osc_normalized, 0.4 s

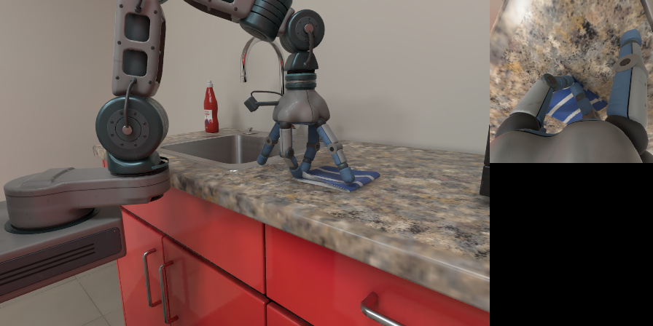R 454 -276 932, 0 0 -100, 100 1 0, 0, tips 0 -8 158, 108 0 151, 0 10 159, -107 0 151. Camera -50 -664 1096, 65 72 -23, 74 -68 -3

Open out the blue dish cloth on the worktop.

[-0.001, -0.033, 0.091, 0.000, 0.000, 0.000, 1.00, 0.000, 0.000, 0.000, 0.022, 0.000, -0.015, 0.000, 0.000, 0.000, 0.035, 0.000, 0.019]
